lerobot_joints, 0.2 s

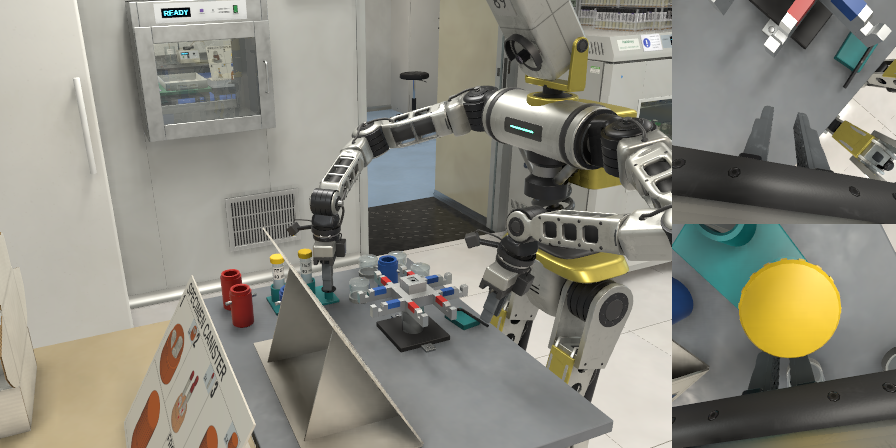R joints 67 43 -89 86 -106 74 76, 473 -226 46, 1 0 -100, -51 -86 0, 12. L joints 74 65 -104 140 -122 62 16, 282 157 113, 13 -26 -96, -91 -42 -1, 24. Torso joints 474. Base. Camera 959 1025 722, -35 -86 -36, -92 39 -3
{"right_j1.pos": 67.2, "right_j2.pos": 42.6, "right_j3.pos": -89.1, "right_j4.pos": 85.9, "right_j5.pos": -106.3, "right_j6.pos": 74.2, "right_j7.pos": 76.3, "right_grip.pos": 11, "left_j1.pos": 73.6, "left_j2.pos": 64.7, "left_j3.pos": -103.8, "left_j4.pos": 140.5, "left_j5.pos": -122.1, "left_j6.pos": 61.6, "left_j7.pos": 15.8, "left_grip.pos": 22, "t1.pos": 473.5, "forward.pos": 0.0, "left.pos": 0.0, "turn_left.pos": 0.0}

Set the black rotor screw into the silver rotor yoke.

{"right_j1.pos": 67.2, "right_j2.pos": 42.6, "right_j3.pos": -89.1, "right_j4.pos": 85.9, "right_j5.pos": -106.3, "right_j6.pos": 74.3, "right_j7.pos": 76.3, "right_grip.pos": 0, "left_j1.pos": 72.3, "left_j2.pos": 68.5, "left_j3.pos": -106.5, "left_j4.pos": 138.8, "left_j5.pos": -120.6, "left_j6.pos": 57.6, "left_j7.pos": 1.8, "left_grip.pos": 22, "t1.pos": 473.5, "forward.pos": 0.1, "left.pos": 0.2, "turn_left.pos": 0.0}
